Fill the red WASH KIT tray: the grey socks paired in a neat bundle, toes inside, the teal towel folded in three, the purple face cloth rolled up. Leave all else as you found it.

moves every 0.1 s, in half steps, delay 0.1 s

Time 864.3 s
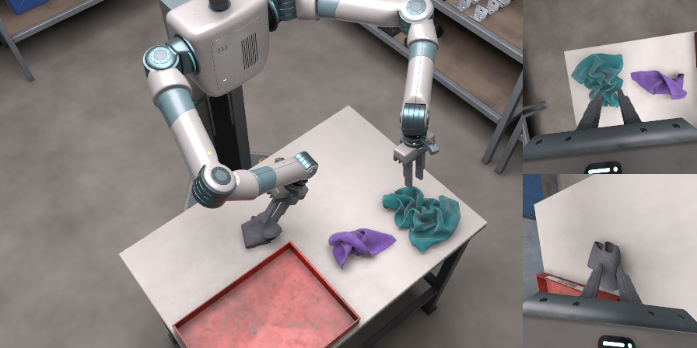C555 R485908487456587477577550540053e450812461 L601874497513598483420500439036e602785590

R497436503511502478525
R479446493515504468500
R466458487519506461525
R459462483521508458500
R457466481522508454525
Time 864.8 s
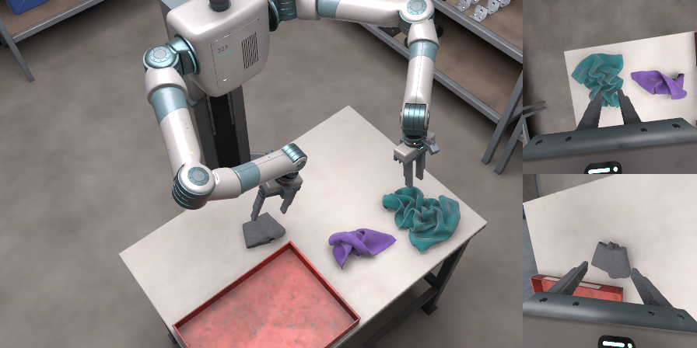C555 R482898486474596487586529541103e431805454 L601874497513598483420500440036e602785590

R457466483522506454500
R459468483522506456500
R468474489515504468500
R481484494
hold
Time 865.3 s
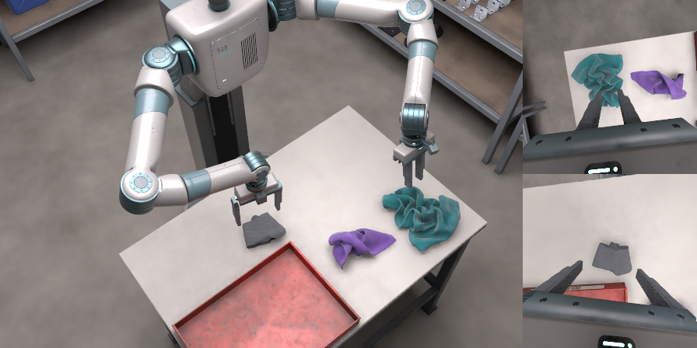C555 R475893482499600500592501540128e400803452 L601873497513598483420500439036e602785590

hold
hold
hold
hold
hold
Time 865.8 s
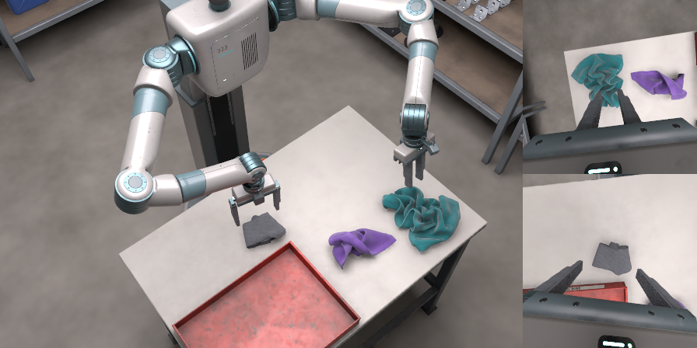C555 R475893482500600500592500540128e399803452 L601874497513598483420500439036e602785590

hold
R500498500
hold
hold
hold
R501538513500494500500e515518499
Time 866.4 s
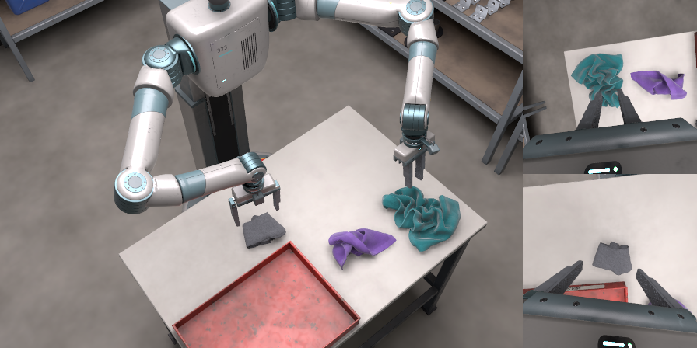C555 R475892482500600500592500540128e399803452 L601874497513598483420500439036e602785590

R504578521500490500500e524542501
R505604524500488500500e530562504
R504606519500490500500e525564505
R501598513e521558507
R498588508
